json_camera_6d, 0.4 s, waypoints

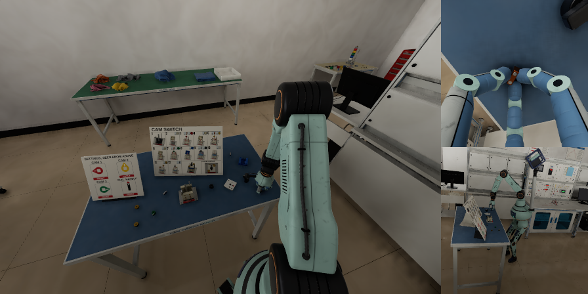R 225 236 825, 0 73 68, 57 -56 60, 8, tips 0 -13 147, 9 6 146, -11 7 146. Base. Camera 748, 0 -74 -68
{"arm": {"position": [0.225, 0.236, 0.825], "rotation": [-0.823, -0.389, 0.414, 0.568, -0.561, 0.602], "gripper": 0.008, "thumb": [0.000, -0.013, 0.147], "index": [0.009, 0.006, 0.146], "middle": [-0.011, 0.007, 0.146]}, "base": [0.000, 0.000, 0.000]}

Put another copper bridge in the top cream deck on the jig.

{"arm": {"position": [0.202, 0.186, 0.775], "rotation": [-0.935, -0.238, 0.264, 0.355, -0.635, 0.686], "gripper": 0.000, "thumb": [0.000, -0.008, 0.145], "index": [0.007, 0.004, 0.145], "middle": [-0.007, 0.003, 0.144]}, "base": [0.000, 0.000, 0.000]}
